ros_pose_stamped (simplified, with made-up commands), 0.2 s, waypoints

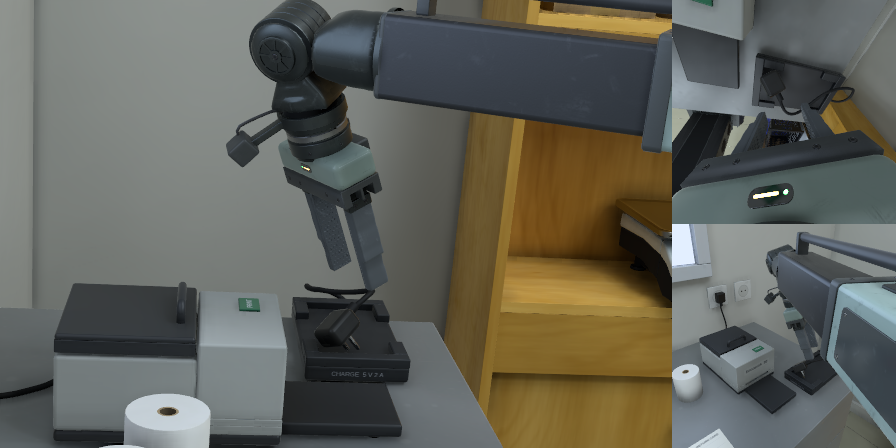R 603 -413 112, -34 -17 -92, 45 -89 0, 58. Camera 779 658 455, -13 -95 -27, -99 12 8
pose: {position: {x: 0.6031, y: -0.4132, z: 0.1121}, orientation: {x: 0.954, y: 0.225, z: -0.190, w: 0.046}}
gripper: {position: 0.0579}

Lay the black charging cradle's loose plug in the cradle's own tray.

pose: {position: {x: 0.6025, y: -0.4134, z: 0.1584}, orientation: {x: 0.957, y: 0.225, z: -0.180, w: 0.045}}
